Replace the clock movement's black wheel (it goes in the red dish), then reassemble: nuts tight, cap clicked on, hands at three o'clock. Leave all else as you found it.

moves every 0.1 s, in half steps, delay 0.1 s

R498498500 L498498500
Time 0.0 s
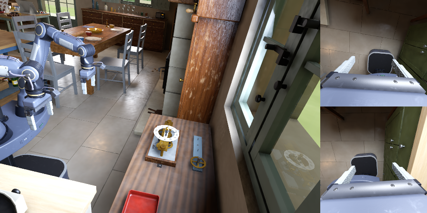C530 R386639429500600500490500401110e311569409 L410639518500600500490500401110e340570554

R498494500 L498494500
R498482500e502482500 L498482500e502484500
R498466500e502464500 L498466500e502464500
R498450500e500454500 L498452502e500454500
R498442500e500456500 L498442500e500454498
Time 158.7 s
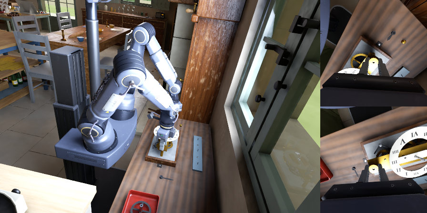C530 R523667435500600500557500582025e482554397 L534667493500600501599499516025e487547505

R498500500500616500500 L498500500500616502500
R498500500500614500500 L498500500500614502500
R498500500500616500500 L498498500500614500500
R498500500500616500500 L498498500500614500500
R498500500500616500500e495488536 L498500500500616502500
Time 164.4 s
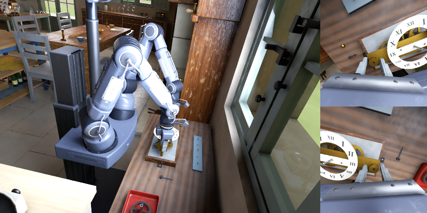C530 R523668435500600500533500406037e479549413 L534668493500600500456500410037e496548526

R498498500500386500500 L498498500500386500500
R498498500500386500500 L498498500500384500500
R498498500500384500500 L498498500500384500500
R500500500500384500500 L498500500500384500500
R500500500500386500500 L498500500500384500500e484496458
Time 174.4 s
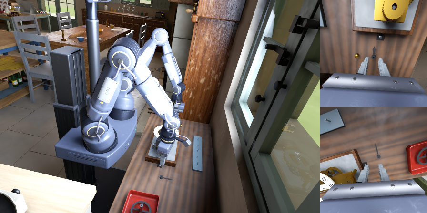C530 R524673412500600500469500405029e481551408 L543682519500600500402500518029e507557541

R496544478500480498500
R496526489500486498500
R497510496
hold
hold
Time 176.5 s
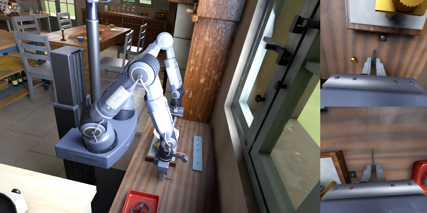C530 R524689408500600500482500402014e493558406 L543689519500600500402500518014e513561539

R498490502 L498486498
R498476502 L497472494
R500456508 L495444487
R501438514 L493420477
R501422524 L490404467
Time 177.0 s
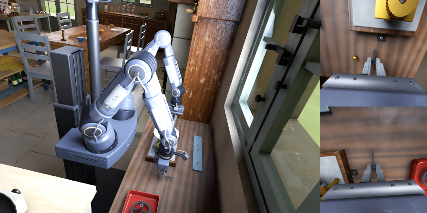C530 R524683409500600500482500402014e486554407 L543681517500600500402500518014e505555540

R499416529 L485402456
R497416529 L482418438
R494420523 L479436421
R486432513 L474458405
R478444504 L469470394
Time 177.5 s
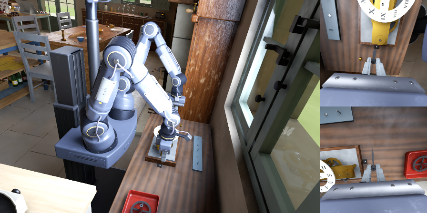C530 R523662416500600500482500402014e468546406 L539660502500600500402500518014e494549538

R479462498 L469478390
R485474497 L468480388
R491488498 L470484396
L471490404
L477498425
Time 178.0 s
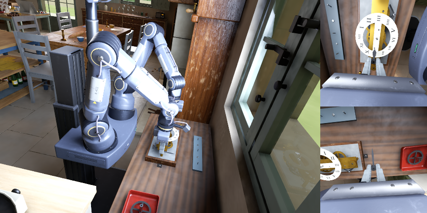C530 R520655415500600500482500402014e461545403 L531655472500600501402500518014e499550526

L484506446
L490508471
L495506487
L499504496
hold
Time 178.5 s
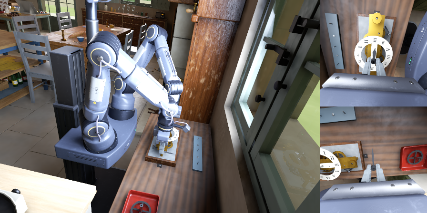C530 R520655415500600500482500402014e462545403 L528657464500600500402500518014e502551520

hold
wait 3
L498498502
L499498504
hold
hold
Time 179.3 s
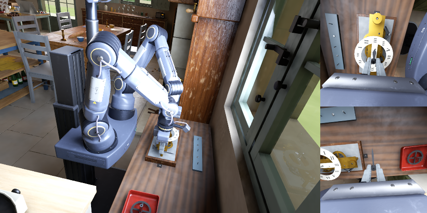C530 R520655415500600500482500402014e462545403 L529657465500600500402500518014e502551521

L498500500
hold
L498502500
L498504500
L498508500
L498510500
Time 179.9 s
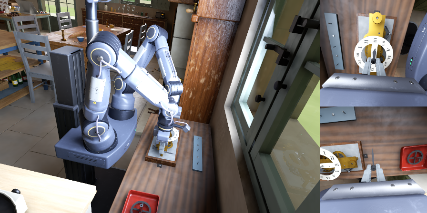C530 R520655415500600500482500402014e462545403 L529658464500600500402500518014e502551520

L498510500
L498510500
L498508500
L498504500
hold
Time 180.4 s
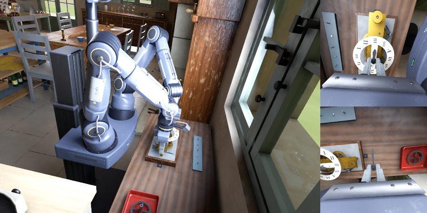C530 R520655415500600500482500402014e462545403 L529661464500600500402500518014e503552519

hold
L498504500
L498508500
L498516502
L498518500
L498518500
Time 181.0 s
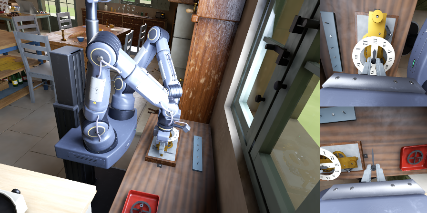C530 R520655415500600500482500402014e462545403 L529663464500600500402500518014e505552517

L498512500500500500515
hold
L498500502
hold
hold
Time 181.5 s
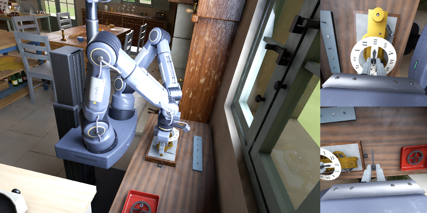C530 R520655415500600500482500402014e462545403 L529665464500600500402500518028e506553517

hold
L498498500
L498488500
L498476500
L500458502
L502450508
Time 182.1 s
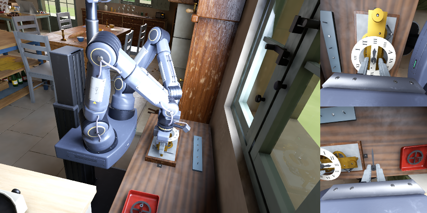C530 R520655415500600500482500402014e462545403 L529662464500600500402500518029e503552519

L511454524
R499498504 L523470544
R501498516 L538492568
R505498536 L545508585
R510498561 L548518593
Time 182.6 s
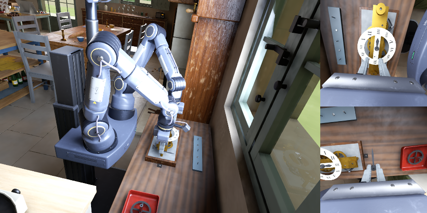C530 R520655417500600500482500402014e463545405 L535655475500600500402500518029e500550529

R514498585 L551520596
R517498601 L553520596
R518500606 L551520594
R519500608 L548524591
R516498603 L544530581
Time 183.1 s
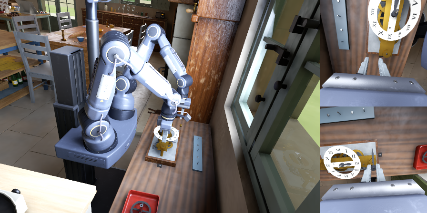C530 R524655440500600500482500402014e471546417 L548660499500600500402500518029e501552538

R514498595 L535546565e530518506
R514502583 L526562550
R512506565 L519570537
R507508548 L516568531
R503508526 L510552520
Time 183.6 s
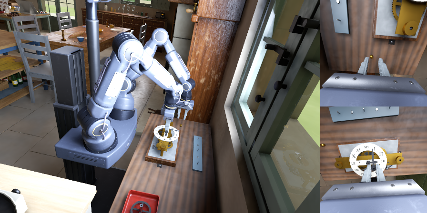C530 R529656463500600500482500402014e478548429 L556677515499600500402499518029e511559539

R500506510 L507534515
L503516506
hold
hold
hold
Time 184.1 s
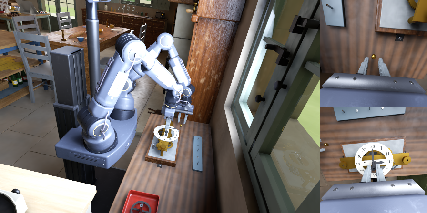C530 R529657465500600500482500402014e478549430 L558682517500600500402500518029e514561539

hold
hold
R497500496 L497498496
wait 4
R498502500500498500500
R498506500500496500500
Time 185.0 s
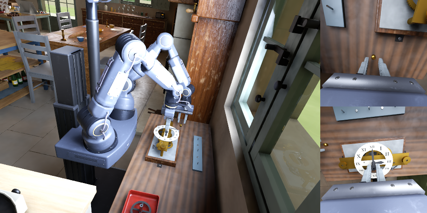C530 R529658464500600500483500401014e479549430 L557682516500600500402500518029e514561539

R498510498500496500500
R498510498
R498510498
R498510498
hold
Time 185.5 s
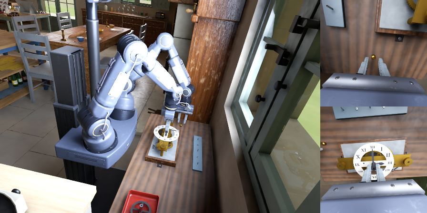C530 R529660464500600500484500401014e480550431 L557682516500600500402500518029e514561539

hold
hold
R498502500 L500504498
R498504500 L500512498
R498506498 L498524500
R498508498 L498530500
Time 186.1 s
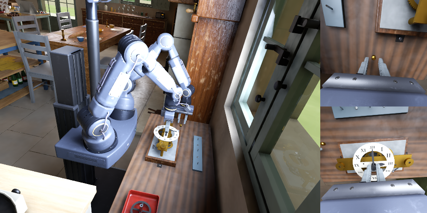C530 R529661464500600500484500401014e481550431 L558684516500600500402500518029e516563539

R498508498 L498528498
R498506500 L498520498
hold
hold
L498498500
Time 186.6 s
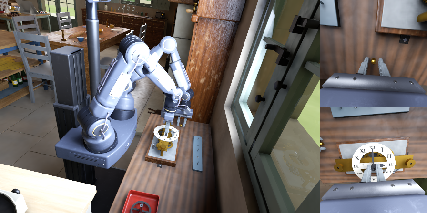C530 R529663464500600500484500401014e482551432 L557689516500600500402500518029e519565538

R498498498500500500515 L498498500500500500471
hold
hold
hold
hold
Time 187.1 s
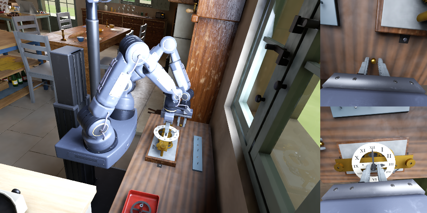C530 R529663464500600500484500401029e482551432 L557689517500600500402500518015e519565538

hold
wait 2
R498494498 L498494498
R498484498 L497482496
R497468496 L494462491
R496452491 L491438485
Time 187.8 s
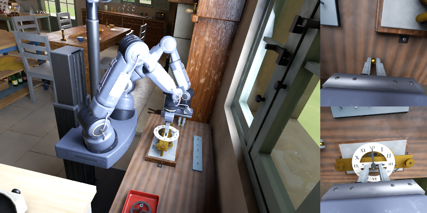C530 R529661464500600500484500401029e480550430 L557687516500600500402500518014e517563538

R491450473500500500540 L486420478
R484456448500500500540 L482408469
R477466423500500500540 L476410458
R471474404500500500540 L469420445500500500500
R470482396500500500540 L461444434
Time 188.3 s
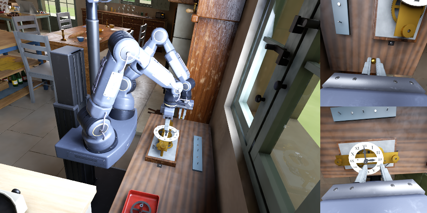C530 R525650452500600500484500401051e469545418 L553666509500600500402500518014e503553539

R469484392500500500540 L454460419
R469482392500500500539 L450474412
R469482394 L448480408
R468482396498500500500 L448482408
R471484402 L448482410
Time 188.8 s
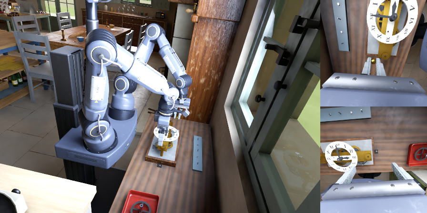C530 R518646425500600501484501401110e454544401 L541657487500600500402500518014e499550532

R474486415 L449486414
R482490440 L454490421
R489494465 L463496434
L472504450
L480508471
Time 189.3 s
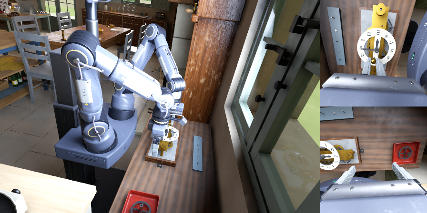C530 R513643408500600500484500401110e447545396 L530655467500600500402500518014e501550522

L489508486
R498498502 L495506495
hold
hold
hold
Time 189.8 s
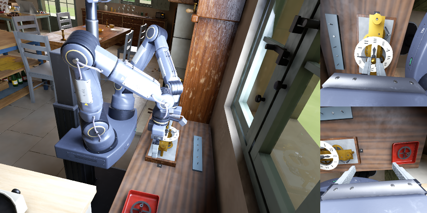C530 R513643408500600500484500401110e447545396 L529657464500600500402500518014e502551520

hold
hold
R499498504 L499498504
hold
L498500502
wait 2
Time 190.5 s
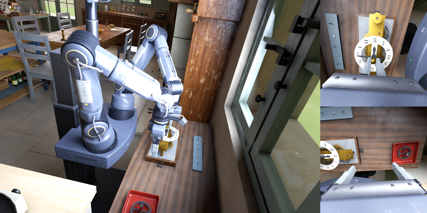C530 R513643409500600500484500401110e447545396 L529657464500600500402500518014e501551520

hold
L498502502
L498506500
L498508500
L498508500
L498506502
L498506502
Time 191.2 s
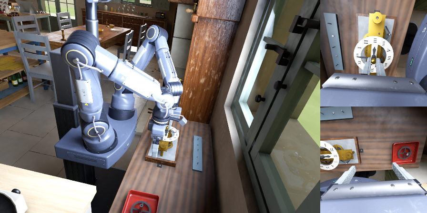C530 R513643409500600500484500401110e447545396 L529659464500600500402500518014e502551519

hold
L498500500
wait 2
L498504500
L498508500
L498512500
L498516500
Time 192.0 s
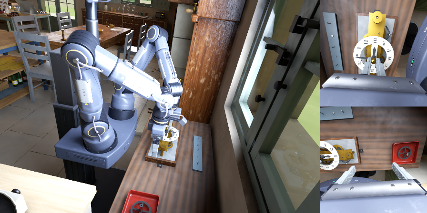C530 R513643409500600500484500401110e447545397 L529660464500600500402500518014e503551519

L498520502
L498522500
hold
hold
L498510502
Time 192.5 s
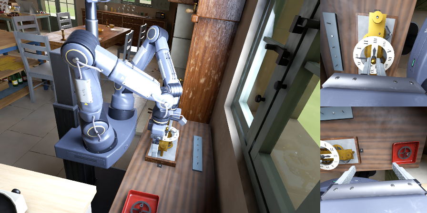C530 R513643409500600500484500401110e447545397 L529660464500600500402500518014e503551518

L498504502
L498502502
hold
hold
L498500502
L498498502
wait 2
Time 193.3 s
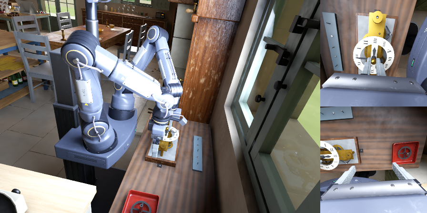C530 R513643409500600500484500401110e447545396 L529660464500600500402500518014e503551519

hold
L498498502500500500515
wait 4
L498498500
L498494500
L498484500
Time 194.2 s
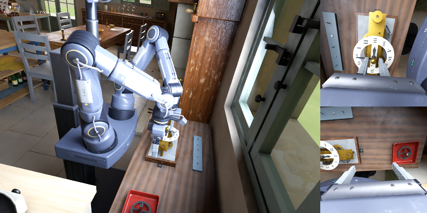C530 R513643409500600500484500401110e447545396 L529660464500600500402500518029e503551519

L498472502
L499458506500498500500
L501454524500490500540
L504458550500482500540
L505470577500474500540
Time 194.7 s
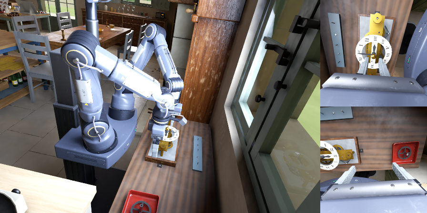C530 R513643409500600500484500401110e447545396 L529651468500600500401500514029e496548526

L508480596500468500540
L509486608500462500540
L509486612500460500540
L510486614502460500540
L509486612502462500540
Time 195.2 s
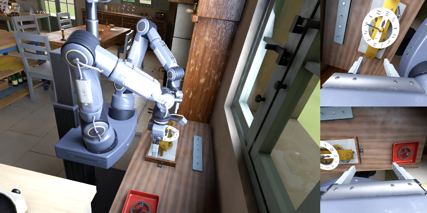C530 R513643409500600500484500401110e447545396 L532646496500600500402500479083e482546541

L509486608500464500527
L508486604500464500500
L507488588502468500500
L504492564502478500500
L503494538502488500500
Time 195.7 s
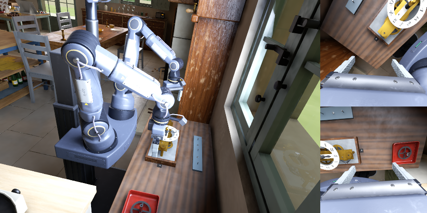C530 R513643409500600500484500401110e447545397 L534643520500600500412500452110e471546548

hold
hold
L498500498500500500500
hold
hold
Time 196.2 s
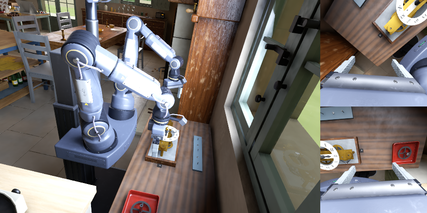C530 R513643409500600500484500401110e447545396 L534643522500600500413500451110e471546548

hold
hold
hold
hold
hold
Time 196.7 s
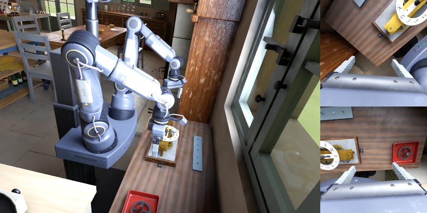C530 R513643409500600500484500401110e447545397 L534643522500600500413500451110e471546548

hold
hold
hold
hold
hold
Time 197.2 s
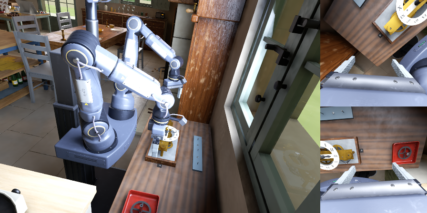C530 R513643409500600500484500401110e447545397 L534643522500600500413500451110e471546548

done
